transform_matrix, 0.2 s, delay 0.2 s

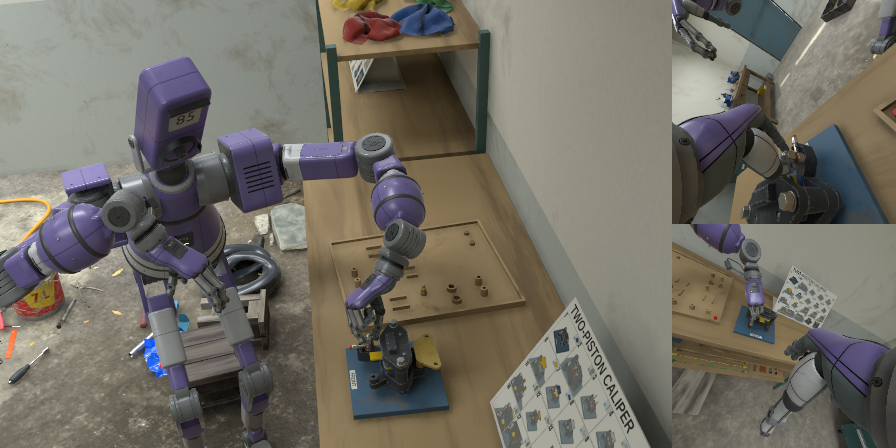R 481 -54 1089, 0 1 -100, 67 74 1, 96, tips 15 -12 123, 21 106 124, 4 106 125, -13 107 122. L 573 266 915, 40 -9 -91, 11 99 -5, 5, tips 17 -32 124, 16 -60 125, 7 -45 63, -10 -43 56. Base. Camera 1690 -211 2014, -78 30 -55, 40 91 -7
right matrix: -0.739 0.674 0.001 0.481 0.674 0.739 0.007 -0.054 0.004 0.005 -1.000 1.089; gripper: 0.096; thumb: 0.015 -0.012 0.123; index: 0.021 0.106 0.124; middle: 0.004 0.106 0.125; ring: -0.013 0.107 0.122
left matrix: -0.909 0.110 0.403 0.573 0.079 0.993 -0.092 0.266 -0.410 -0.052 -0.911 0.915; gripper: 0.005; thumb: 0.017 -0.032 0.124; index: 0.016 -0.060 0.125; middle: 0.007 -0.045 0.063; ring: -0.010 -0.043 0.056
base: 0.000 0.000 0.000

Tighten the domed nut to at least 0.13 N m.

right matrix: -0.739 0.674 0.000 0.481 0.674 0.739 0.007 -0.054 0.004 0.005 -1.000 1.089
left matrix: -0.831 -0.400 0.387 0.572 -0.380 0.916 0.130 0.265 -0.406 -0.039 -0.913 0.916; gripper: 0.011; thumb: 0.016 -0.028 0.124; index: 0.016 -0.063 0.126; middle: 0.007 -0.045 0.062; ring: -0.010 -0.042 0.056
